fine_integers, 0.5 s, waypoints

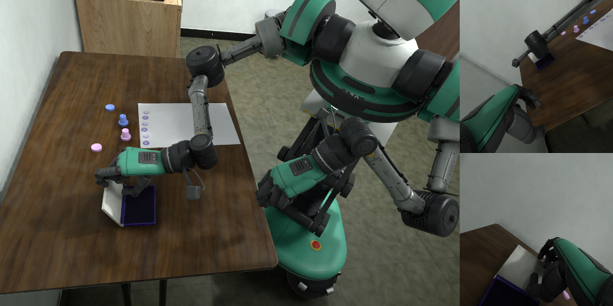R 687 -312 60, 37 -40 -84, 60 -59 54, 18, tips 17 25 106, 17 72 108, 7 44 74, -10 40 66, -21 39 59. L 494 -8 110, 0 0 -100, -75 66 1, 38, tips 15 -20 124, 24 -73 125, 6 -73 125, -10 -40 66, -21 -39 60. Camera 965 86 655, -65 -32 -69, -57 81 16
68720,-31238,6041,23920,9918,2693,1752,1712,2525,10626,1664,7187,10752,650,4368,7420,-959,4012,6597,-2149,3895,5945,49386,-822,11003,12848,-28633,-63,3819,1496,-1993,12422,2385,-7339,12541,582,-7284,12530,-967,-4009,6635,-2148,-3896,5990

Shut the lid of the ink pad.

67333,-29769,4867,25837,10716,1769,2053,1642,2217,10625,1653,7124,10737,650,4374,7424,-964,4011,6581,-2129,3897,5949,49427,-830,10976,12847,-28629,-72,3835,1506,-1987,12420,2382,-7361,12538,581,-7303,12535,-975,-3997,6674,-2047,-3898,5994
